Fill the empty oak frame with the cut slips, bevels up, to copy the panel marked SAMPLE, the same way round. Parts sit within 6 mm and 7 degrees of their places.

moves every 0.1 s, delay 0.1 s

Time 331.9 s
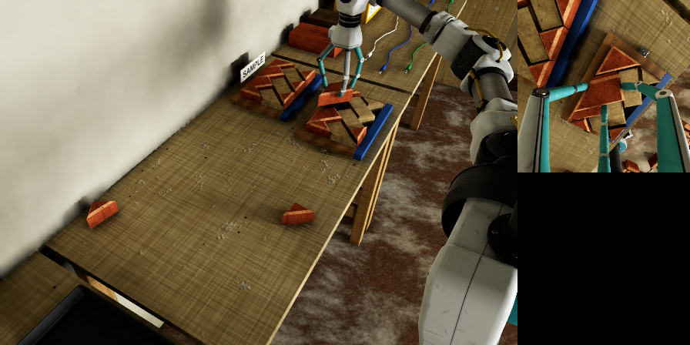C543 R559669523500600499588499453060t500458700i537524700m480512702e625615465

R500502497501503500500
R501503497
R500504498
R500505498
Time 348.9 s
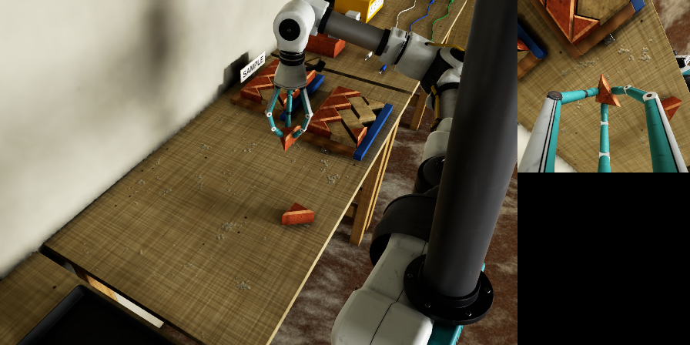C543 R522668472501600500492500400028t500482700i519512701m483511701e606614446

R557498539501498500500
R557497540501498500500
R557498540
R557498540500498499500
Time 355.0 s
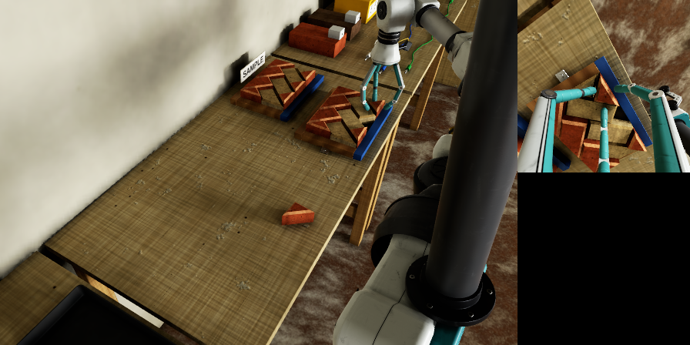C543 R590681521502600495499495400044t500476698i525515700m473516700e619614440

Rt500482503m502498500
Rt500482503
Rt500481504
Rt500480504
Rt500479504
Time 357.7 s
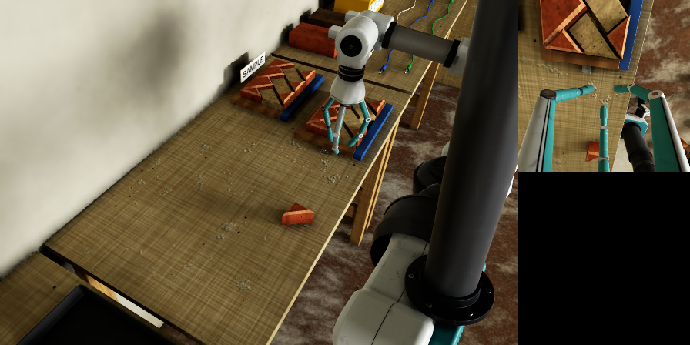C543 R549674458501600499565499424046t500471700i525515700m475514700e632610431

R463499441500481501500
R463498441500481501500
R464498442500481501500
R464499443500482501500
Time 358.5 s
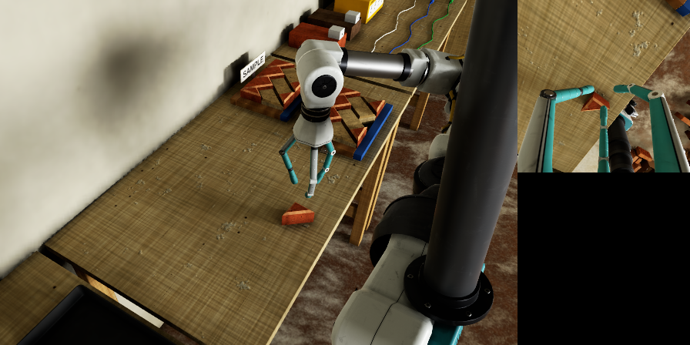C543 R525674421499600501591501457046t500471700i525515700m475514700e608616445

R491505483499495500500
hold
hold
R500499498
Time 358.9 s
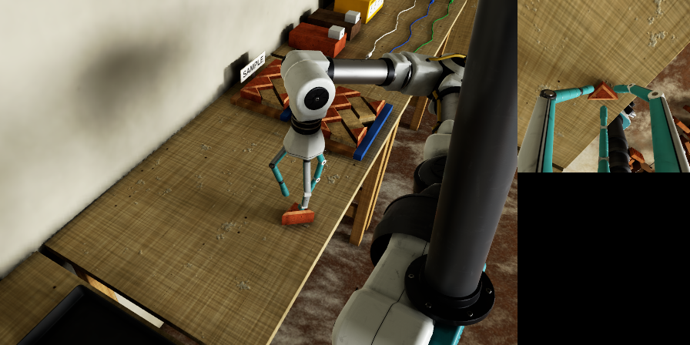C543 R522676416500600500593500463046t500471700i525515700m475514700e604617447

hold
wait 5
R500500499
hold
hold
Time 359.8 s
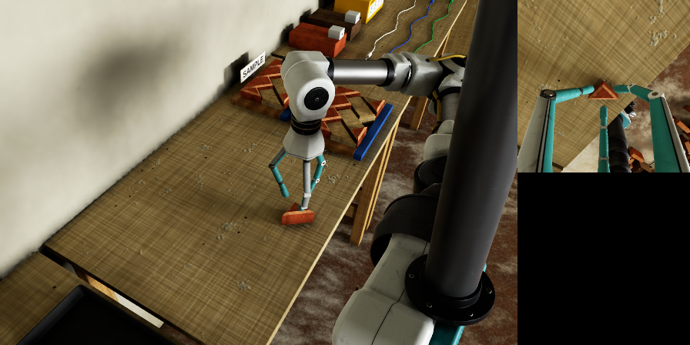C543 R522676416499600500593500463046t500471700i525515700m475514700e604617447

hold
R500504496501500500500
R499510493
R499516493
R499517496
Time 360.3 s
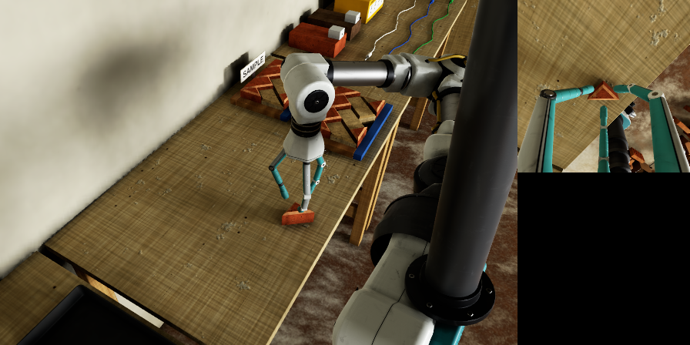C543 R522679415500600500593500463046t500471700i525515700m475514700e603618447

R500514498
R500510498
R500506498
hold
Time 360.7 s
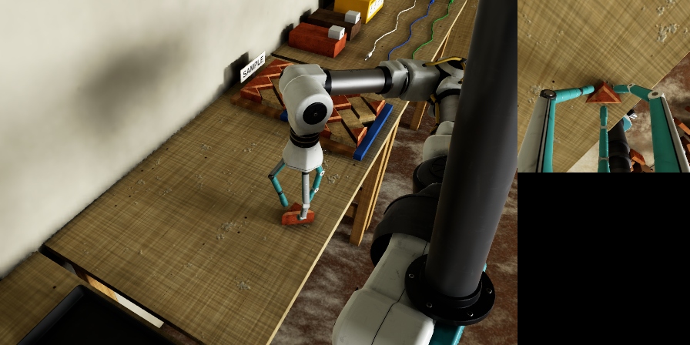C543 R522684415500600500593501463046t500471700i525515700m475514700e604619447

hold
hold
Rt500512500i490494500m510494500
hold
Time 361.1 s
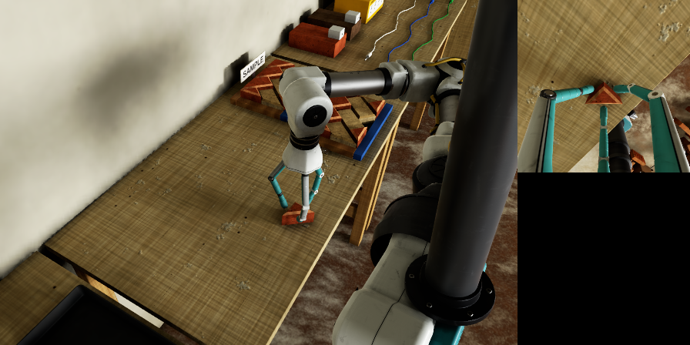C543 R522684415499600500593501463041t500473700i523514700m476513700e604619447

hold
Rt500505499i495497499m506497499
Rt500507497i493496497m510495497
Rt500510496i490494496m513493496
Rt500512495i488493495m516492494
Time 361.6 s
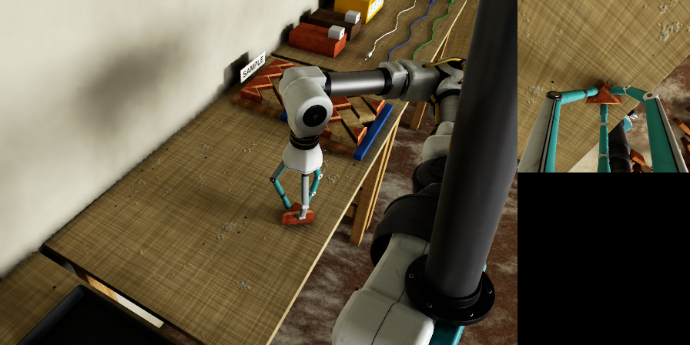C543 R522684415499600500593501463029t500480700i518510700m481511700e604619447

Rt500513496i486491495m518490494
Rt500514496i484490494
R500499499
hold
hold
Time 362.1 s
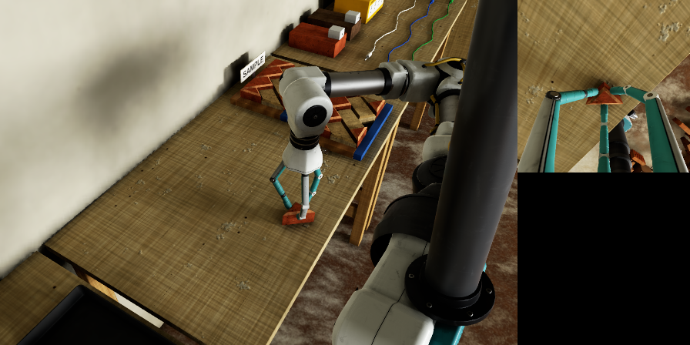C543 R522684415500600500593501463028t500481699i518510700m482511700e604619447

R500486499
R501473500
R505457506500498500500
R512451516500495500500
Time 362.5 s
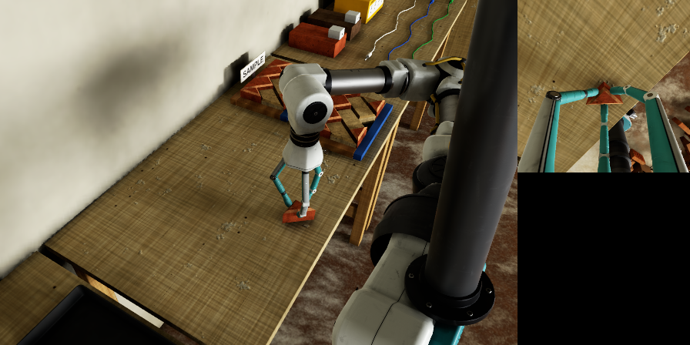C543 R522681415500600500593501463028t500482699i518510700m482512700e604619447

R522459531500490499500
R530473544500487499500
R536487553500484500500
R538495556501484500500
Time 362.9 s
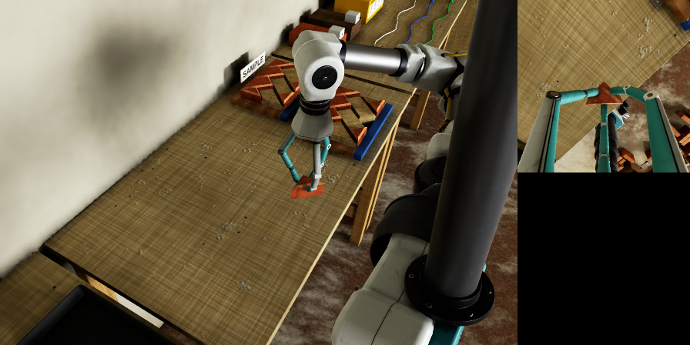C543 R529667426500600500597500474028t500482699i518510700m482512700e616613441

R539498557501483500500
R538499556501483500500e536494476
R538498557501483500500
R538498556501483500500
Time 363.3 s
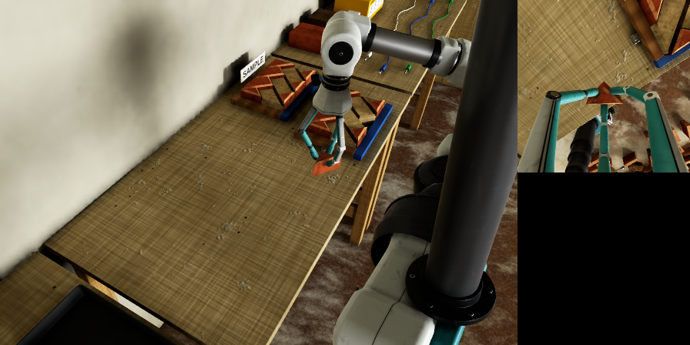C543 R542667446500600500600500493028t500482699i518510700m482512700e630611433

R539498556501483499500
R539498556501483499500
R538498557501483500500
R538498557501483500500
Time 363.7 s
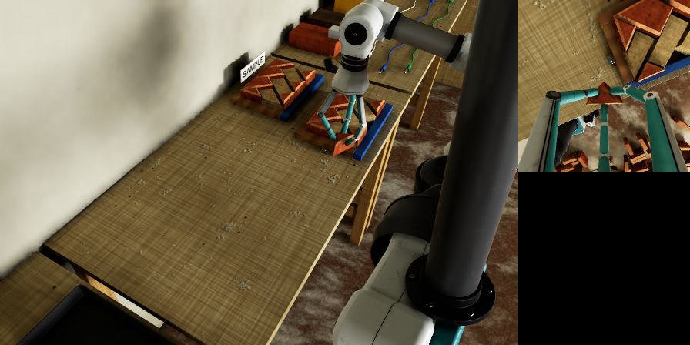C543 R555667466500600500599500513028t500482699i518510700m482512700e635609428

R539498557501483500500
R538499556501483499500
R537498555501483500500
R535499552501484500500
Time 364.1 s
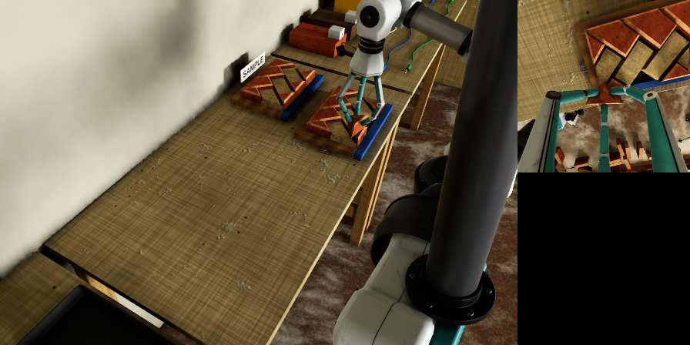C543 R568667486500600499595500532028t500482699i518510700m482512700e635609428

R532499546501485500500
R527500537502488499500
R517505524502492499500
R509508512
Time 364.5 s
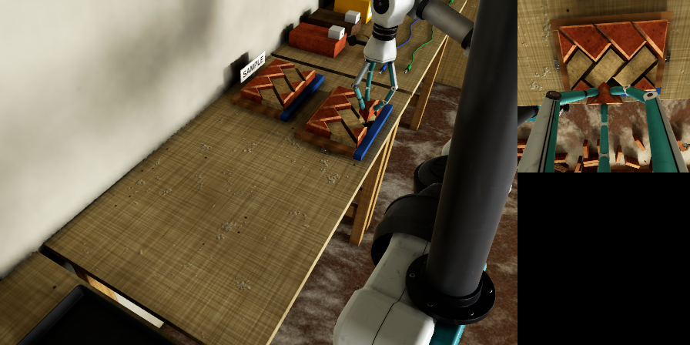C543 R579667502500600499588501548028t500482699i518510700m482512700e632609431

R503507503
R501503500
hold
hold
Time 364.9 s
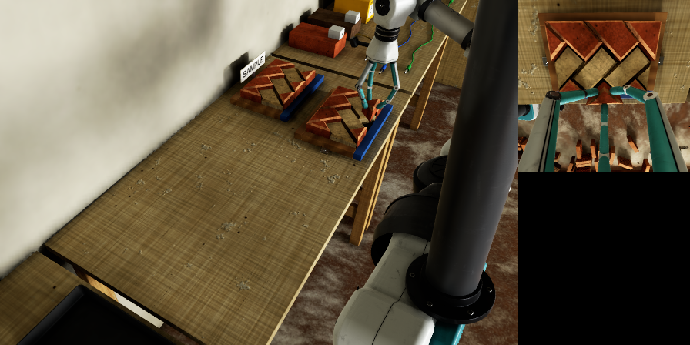C543 R580670504500600500587500549028t500482699i518510700m482512700e632609431

R500498498
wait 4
R497498498500501499500
R495499497499502497500
R495501497
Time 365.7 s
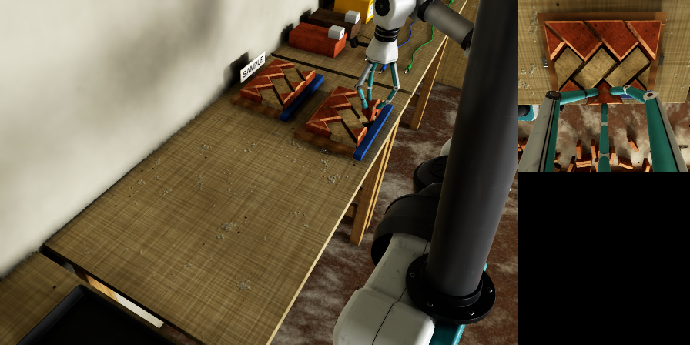C543 R580670504501600500587499549028t500482699i518510700m482512700e632609431

R497504498
R499505498500501500500
R500505498
R500505498
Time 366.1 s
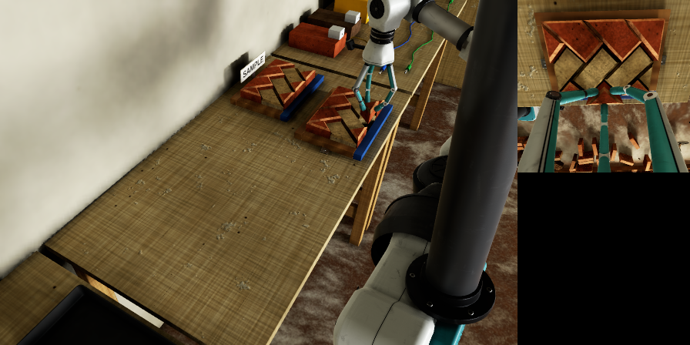C543 R579672503503600500588498547028t500482699i518510700m482512700e631610432

R500505498
R500505499
R500505499
R500505499
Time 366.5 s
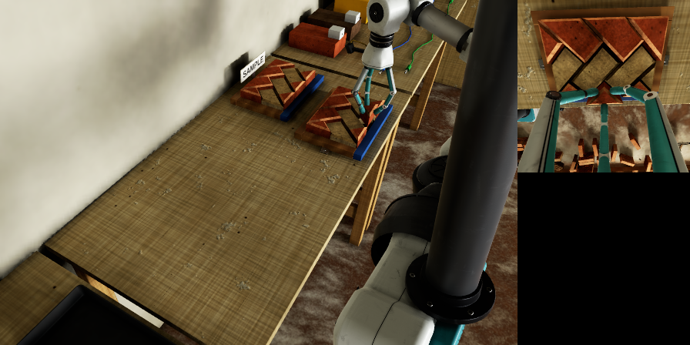C543 R579675504503600500588498547028t500482699i518510700m482512700e631610432

R500505498
R500505498
R500505498
R500505498
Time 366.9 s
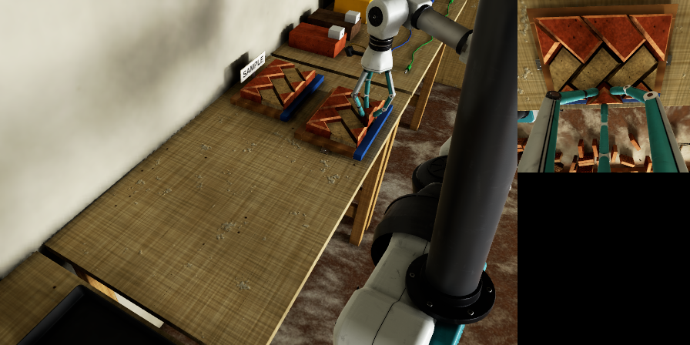C543 R579677504503600500588498547028t500482699i518510700m482512700e631610432

R500505498e498506503
R500505498e498506502
R500504499e498503501
R500504499e498501502
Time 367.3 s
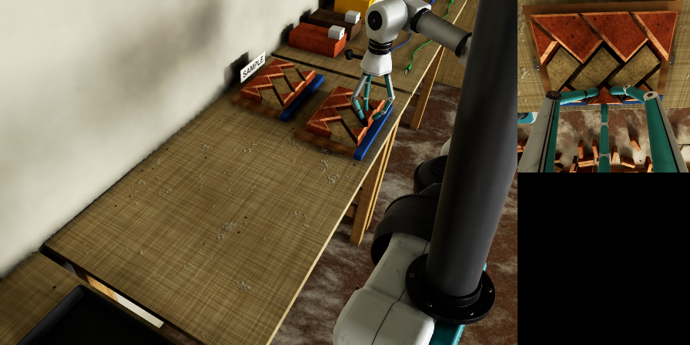C543 R579679503502600500588498547028t500482699i518510700m482512700e631611432

R500505498
R500505499
R500505498
hold
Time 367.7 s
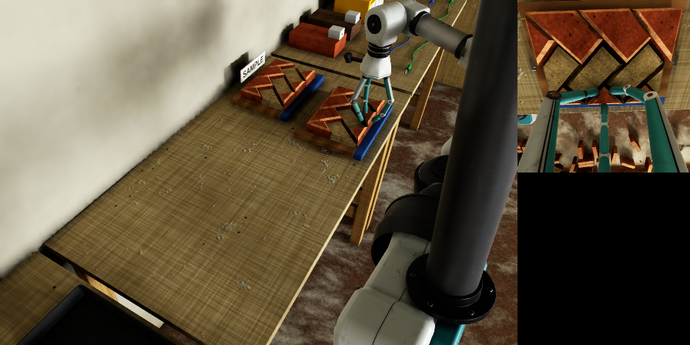C543 R579682504503600500588498547028t500482699i518510700m482512700e631611432

R500500498
Rt500501501i495498499m505494498
Rt500501502i493497499m507491497
Rt500502502i490495499m510488496
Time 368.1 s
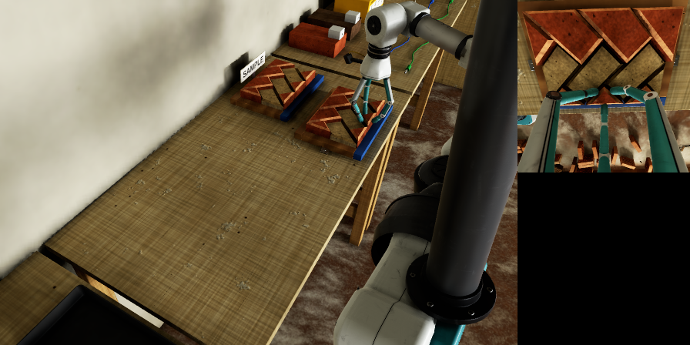C543 R579682503502600500588498547029t500481700i518511700m481512701e632611431

Rt500502501i492495499m509491497
Rt500501499i497498499m503497499
Rt500500499i500501499m500501500
R500500498t500499499i501501499m499501500
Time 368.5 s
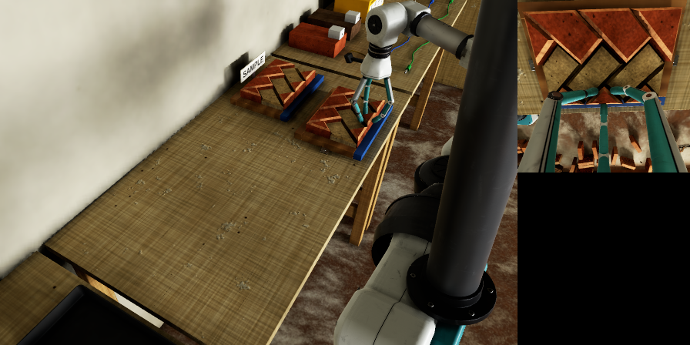C543 R579682503502600500588498547030t500481700i518511701m480512701e632611431

Rt500498500i502501500m499501500
Rt500496500i503502500m498501500
Rt500492500i506503500m496502499
Rt500490500i507504500
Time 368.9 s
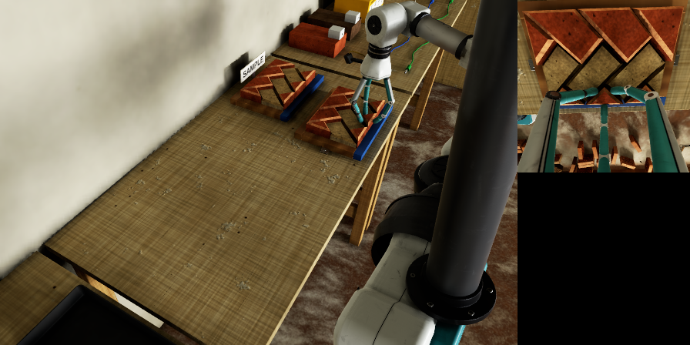C543 R579682503502600500588498547035t500478699i519511700m478514701e632611431

Rt500491500i508504500m498500499
Rt500494500m500499499
R500497499t500494500i507504500m498500500
R500487499t500489500i512507500m493504500
